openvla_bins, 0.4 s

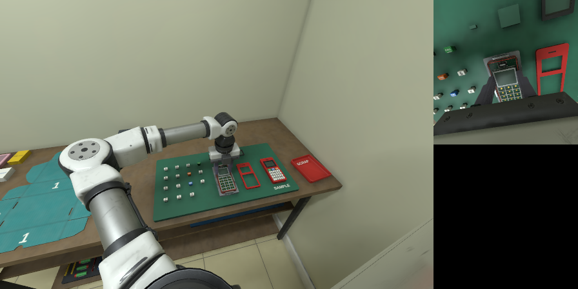R 27 105 678, 0 76 65, 97 -15 18, 45. Base. Camera 568, 0 -76 -66

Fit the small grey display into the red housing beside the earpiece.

128 130 129 130 128 128 119 128 128 128
